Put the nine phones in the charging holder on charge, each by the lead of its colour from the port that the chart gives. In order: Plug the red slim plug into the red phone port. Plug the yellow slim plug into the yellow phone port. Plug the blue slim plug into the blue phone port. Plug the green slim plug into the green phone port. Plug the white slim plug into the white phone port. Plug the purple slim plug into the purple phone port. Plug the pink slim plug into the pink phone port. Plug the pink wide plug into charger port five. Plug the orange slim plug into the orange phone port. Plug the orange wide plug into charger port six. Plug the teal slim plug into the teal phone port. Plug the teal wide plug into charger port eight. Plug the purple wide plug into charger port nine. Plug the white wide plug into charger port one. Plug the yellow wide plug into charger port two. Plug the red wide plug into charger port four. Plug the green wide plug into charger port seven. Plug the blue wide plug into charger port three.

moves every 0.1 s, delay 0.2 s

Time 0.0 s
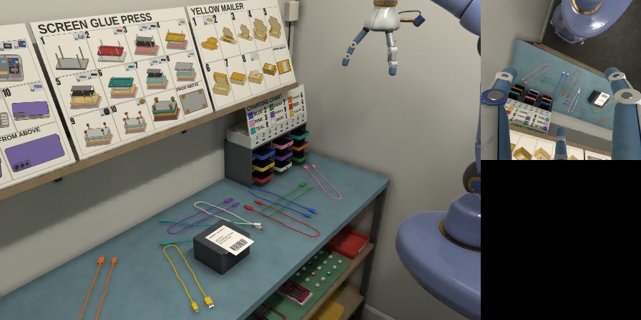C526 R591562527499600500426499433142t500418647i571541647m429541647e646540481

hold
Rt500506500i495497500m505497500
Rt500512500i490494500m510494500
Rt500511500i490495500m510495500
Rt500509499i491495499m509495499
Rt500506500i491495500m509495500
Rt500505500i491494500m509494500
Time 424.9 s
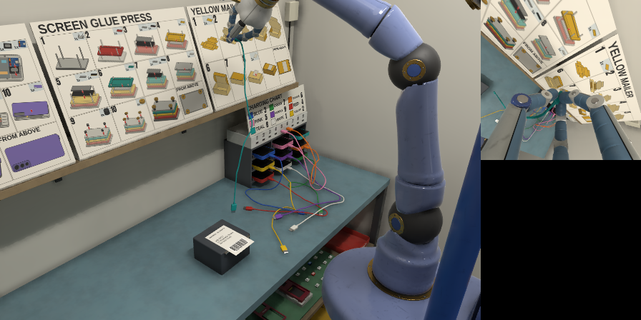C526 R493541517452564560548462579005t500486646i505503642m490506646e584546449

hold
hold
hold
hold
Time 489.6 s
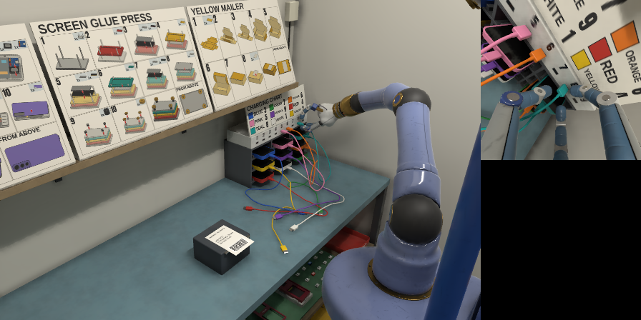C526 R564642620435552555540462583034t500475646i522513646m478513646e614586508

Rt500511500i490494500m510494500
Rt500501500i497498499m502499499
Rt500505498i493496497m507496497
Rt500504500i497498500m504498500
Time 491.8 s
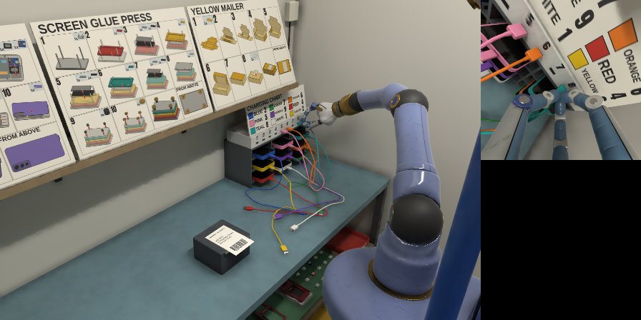C526 R563642621435552555540462583002t500489645i505503644m491504645e612587509

hold
hold
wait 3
R497501501
R500500500t500503499
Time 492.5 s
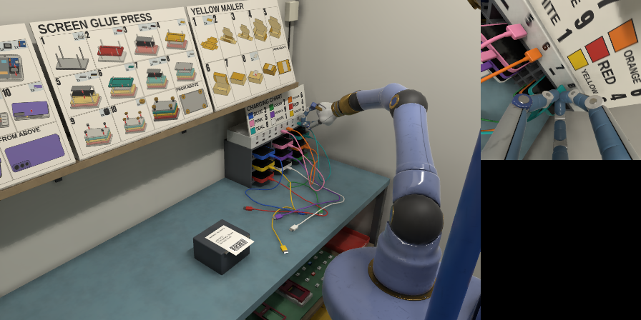C526 R563642622435552555540462584002t500489645i505503644m491504645e612587509

R501500500t500501500i501501501m502500499
R500500500t500495501i507504502m497503500
Rt500492501i510506502m493505501
Rt500492502i509505502
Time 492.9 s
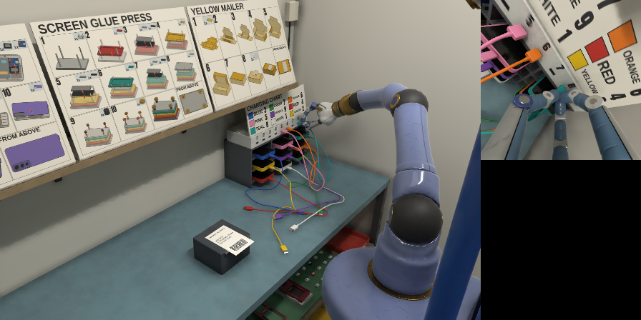C526 R563642621434552555540462584004t500489645i507504645m491505645e613587508

Rt500496501
hold
hold
hold
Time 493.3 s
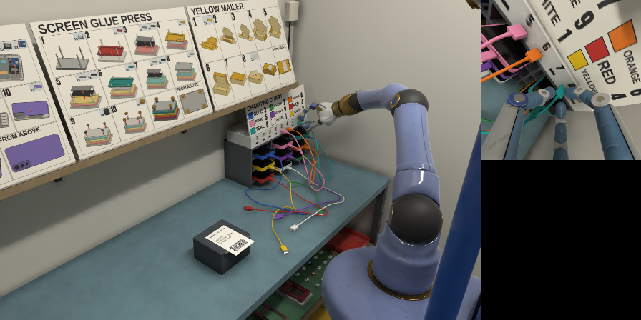C526 R564642621434552555540462583021t500481647i516509646m484509646e613587509

R503500497t500497500i503502500m498502500
R505500495t500493500i506504500m494504500
R506499494t500494500
R506499494
R504499495
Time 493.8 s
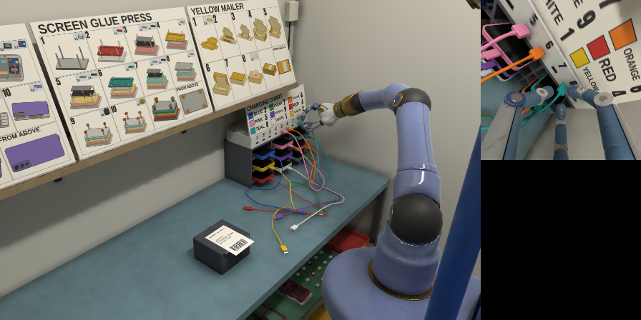C526 R565642620435552555540462583032t500476647i520512646m480512646e615585507

R502500497i501500500
hold
R501500500
hold
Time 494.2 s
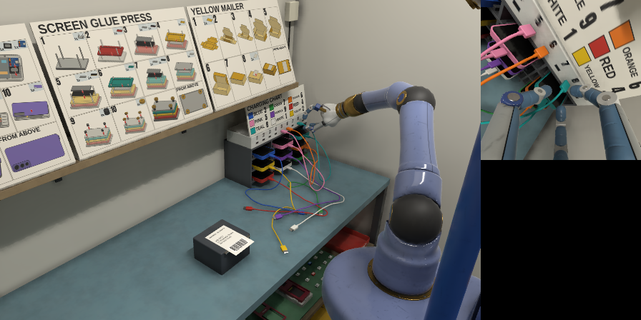C526 R567642618435552555540462583035t500475647i522513646m478513646e616584506

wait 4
R507494491500500498500t500505500i496498500m504498500
R514487481500499496500
R515482467498497493500t500501500i499500500m501500500
R510482456496494490500t500501500i498499500m501499500
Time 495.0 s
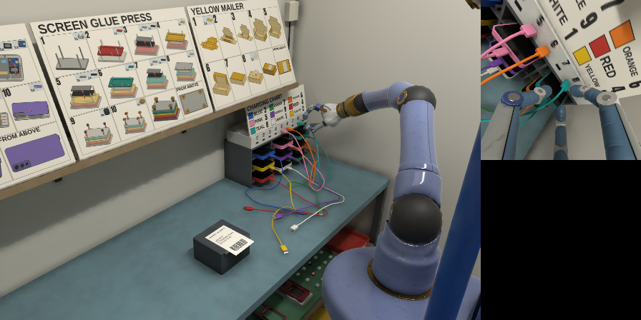C526 R569640616436553555539461583031t500477647i520512647m480512646e617579502

R497485450494490488500i499499500m501499500
R484491449492487488500
R477495449491486487500
R475497448491486486500
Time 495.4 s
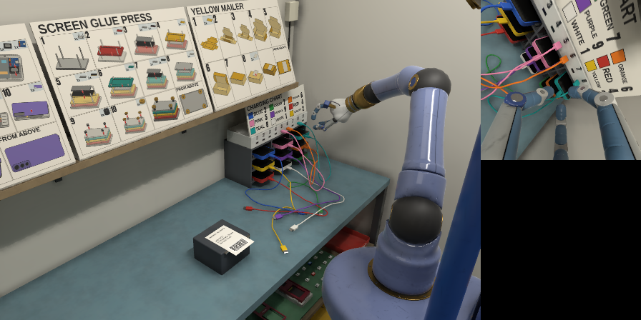C526 R570633596439565545524461589027t500479647i518511647m481511646e613564489

R475502448492484486500
R474508450493481486500
R474515452494479485500
R474521453495477485500
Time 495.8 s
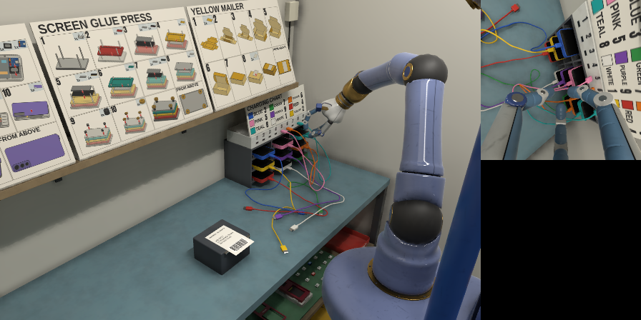C526 R558635570447582521492471595026t500479647i518510646m482511646e604557481

R475524453496477484500
R475526453498477484500
R475529456500477485500
R477533460500478486500
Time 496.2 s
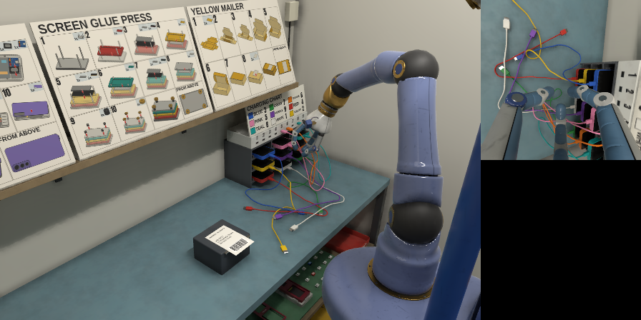C526 R546645549464593501454481587026t500479647i518510646m482511646e596554478

R479540466501481487500
R480544474503484488500
R483542480503487491500
R487537485502489493500
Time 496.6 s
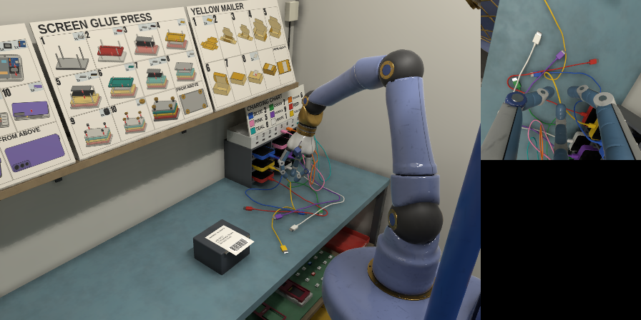C526 R538661535482598496430490571026t500479647i518510646m482511646e586556480

R491528489502492495500
R493519492502495496500
R496509495
R499502499
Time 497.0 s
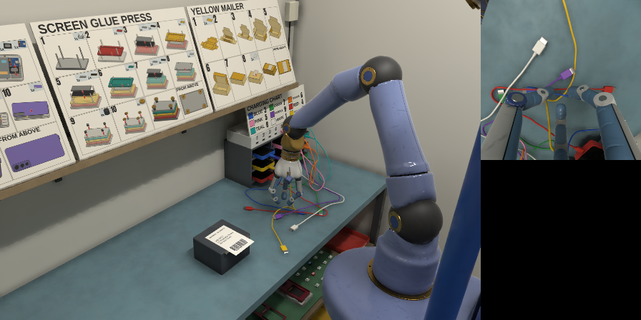C526 R533676529492600497420496560026t500479647i518510646m482511646e579561484

hold
R500500500
hold
hold
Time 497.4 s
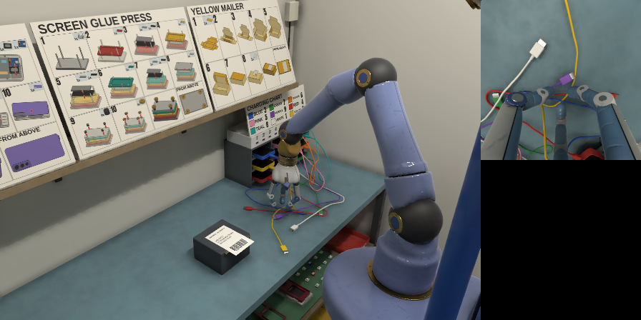C526 R532677528494600497419497559026t500479647i518510646m482511646e578561484

hold
hold
R496503495499501502500
R493506490498503505500
R493508490498504505500
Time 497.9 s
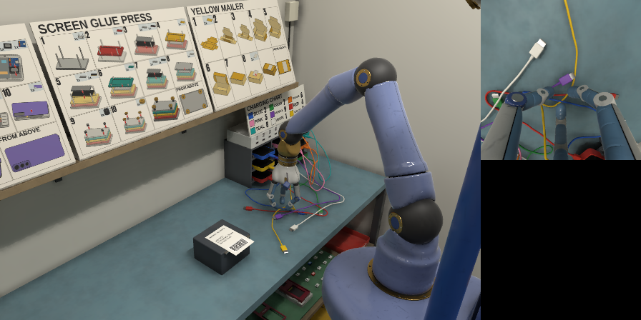C526 R531678527492600497420496559026t500479647i518510646m482511646e578561485

R495509493499503503500
R497510497
R500510499
R500509500
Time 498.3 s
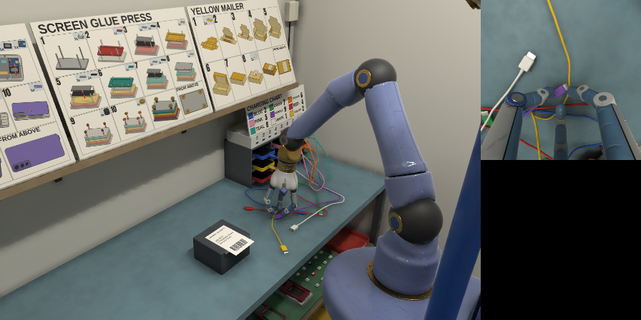C526 R529682524488599495422493563026t500479647i518510646m482511646e578562486

R500508500
R500505500
hold
hold
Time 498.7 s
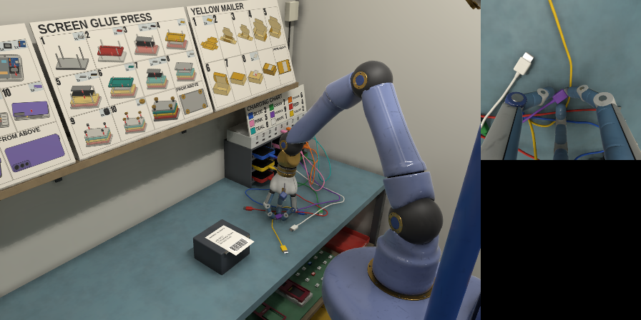C526 R529685524487599495422493563025t500480646i518510646m482511646e577563487

hold
hold
Rt500499500
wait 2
R501502499501500498500t500499501i500501501m500499501
R503501499502500495500
R503500498502500494500
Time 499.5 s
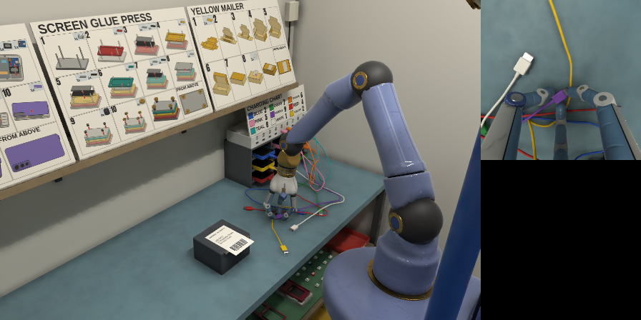C526 R529685524489599496422494563025t500480646i518510647m483511646e577563487

R503500499502500494500
R504502499502500495500i499498499
R503503499501500496500i498496499m500501500
Rt500500499
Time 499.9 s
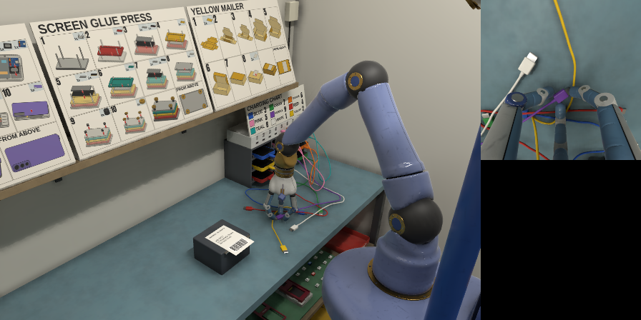C526 R530685524496600499422497562028t500479647i520514648m482510647e573562484

Ri497494499
Ri497493499
Ri497493498m500500499
Ri496492498
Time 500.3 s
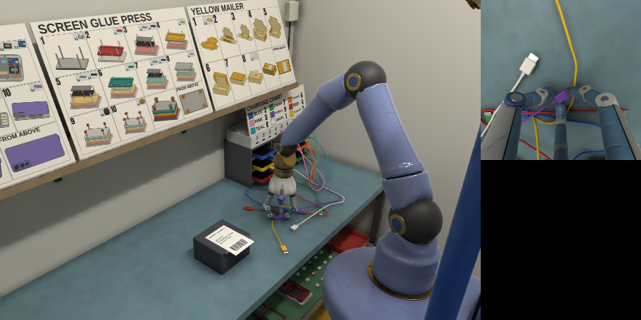C526 R530685524497600499422498562028t500479646i519514647m482511647e572562484

hold
Ri497494499
hold
Ri499496500
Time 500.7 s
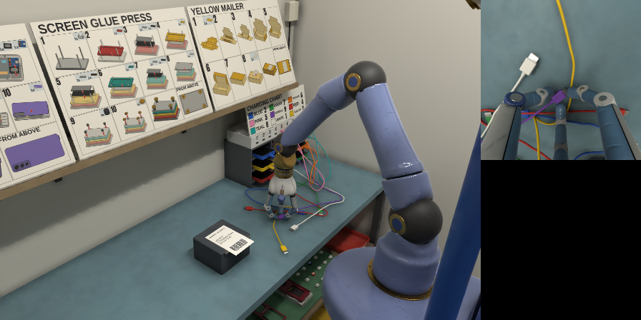C526 R531685524498600499422499563025t500479646i517509646m482510646e572563484

hold
Ri500497500
Ri500498500
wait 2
R502497500i501499501
R502494500500498499500
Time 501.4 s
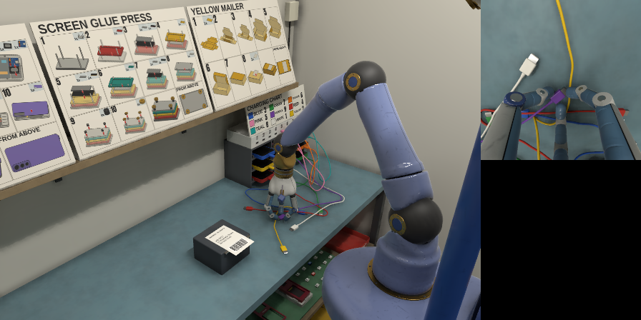C526 R531685524498600499422499563024t500479646i517508646m482510646e572563484

R502494501500491500500i501501501e507498501
R504497502500484500500i500502500e509499504
R503501502500488500500i500502500e505501504
R500504500
